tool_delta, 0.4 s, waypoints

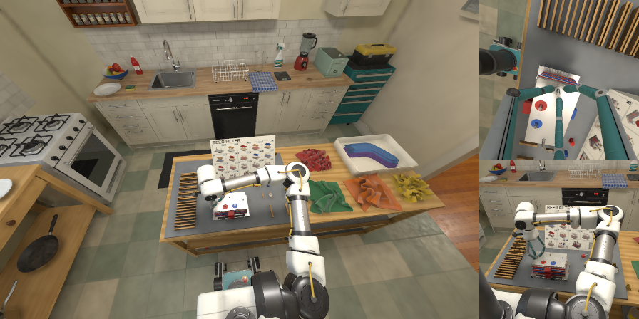R -135 867 360, 1 100 3, 14 -3 99, 22, tips 0 -18 199, 15 9 200, -15 9 199. Base. Camera 1002, 0 80 61, 100 0 0

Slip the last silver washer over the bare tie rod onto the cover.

R462530467500500497504t500498500i501501500m499501500 B500500500
